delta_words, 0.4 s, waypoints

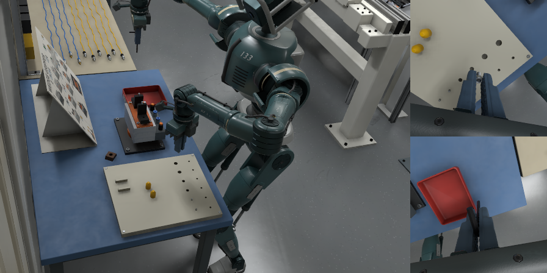R -143 941 1643, 0 100 0, -22 0 98, 5. L 55 1029 1137, 0 100 -1, 63 0 78, 9. Base. Camera 1155, 9 65 76, 99 -13 0

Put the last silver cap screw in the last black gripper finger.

R right 0 tipaway 0 close 5 L left 96 up 33 away 112 cw 12 close 8 B500500500
